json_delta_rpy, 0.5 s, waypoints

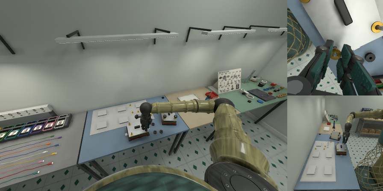R 548 -185 117, 0 0 -100, 68 -73 0, 19. Base. Camera 131 -28 831, 73 -25 -64, -32 -95 0

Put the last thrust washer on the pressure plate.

{"arm": {"position": {"x": -0.1, "y": -0.2, "z": -12.5}, "rotation": {"roll": -0.1, "pitch": -0.1, "yaw": 0.0}, "grip": 0.08}}
